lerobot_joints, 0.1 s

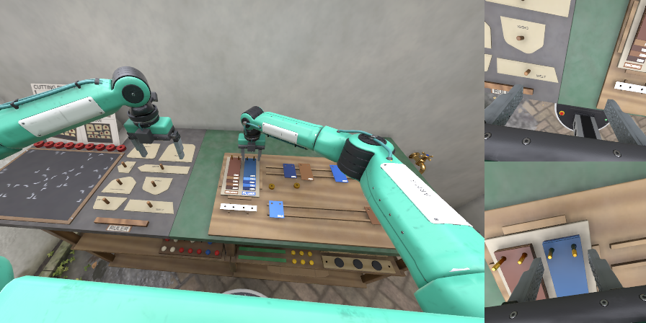R joints 79 7 -91 60 -99 83 54, 701 9 885, 0 -1 -100, -1 -100 1, 60. L joints 91 59 -81 116 95 -99 58, 509 286 1073, 0 0 -100, 0 -100 0, 110. Torso joints 658. Base. Camera 137 8 1449, 69 5 -72, 7 -100 0
{"right_j1.pos": 79.3, "right_j2.pos": 6.5, "right_j3.pos": -90.5, "right_j4.pos": 59.7, "right_j5.pos": -98.9, "right_j6.pos": 83.3, "right_j7.pos": 54.1, "right_grip.pos": 55, "left_j1.pos": 91.2, "left_j2.pos": 59.1, "left_j3.pos": -81.0, "left_j4.pos": 116.5, "left_j5.pos": 95.0, "left_j6.pos": -98.7, "left_j7.pos": 57.8, "left_grip.pos": 100, "t1.pos": 657.9, "forward.pos": 0.0, "left.pos": 0.0, "turn_left.pos": 0.0}

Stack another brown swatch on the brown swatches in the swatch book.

{"right_j1.pos": 81.1, "right_j2.pos": 10.5, "right_j3.pos": -89.7, "right_j4.pos": 64.0, "right_j5.pos": -97.8, "right_j6.pos": 85.1, "right_j7.pos": 54.2, "right_grip.pos": 55, "left_j1.pos": 91.3, "left_j2.pos": 59.1, "left_j3.pos": -81.0, "left_j4.pos": 116.5, "left_j5.pos": 95.0, "left_j6.pos": -98.7, "left_j7.pos": 57.9, "left_grip.pos": 100, "t1.pos": 657.8, "forward.pos": 0.2, "left.pos": 0.2, "turn_left.pos": 0.0}
